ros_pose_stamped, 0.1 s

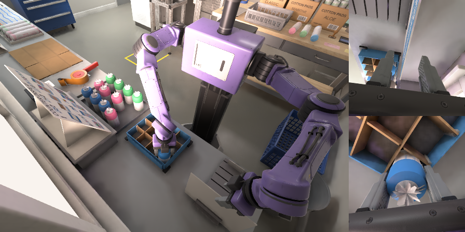R 539 39 94, 0 0 -100, -66 75 0, 60. L 610 328 271, -2 -33 -95, 100 -6 0, 45. Base. Camera 829 268 808, -53 -35 -77, -59 81 5
right_pose: {position: {x: 0.5394, y: 0.0392, z: 0.0941}, orientation: {x: 0.355, y: -0.935, z: 0.001, w: 0.001}}
right_gripper: {position: 0.0601}
left_pose: {position: {x: 0.6100, y: 0.3285, z: 0.2714}, orientation: {x: 0.718, y: 0.676, z: -0.121, w: 0.113}}
left_gripper: {position: 0.0448}
base: {forward: 0.0000, left: 0.0000, turn_left: 0.000}

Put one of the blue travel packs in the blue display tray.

right_pose: {position: {x: 0.5395, y: 0.0393, z: 0.0929}, orientation: {x: 0.355, y: -0.935, z: 0.001, w: 0.001}}
right_gripper: {position: 0.0751}
left_pose: {position: {x: 0.6101, y: 0.3285, z: 0.2712}, orientation: {x: 0.718, y: 0.676, z: -0.121, w: 0.113}}
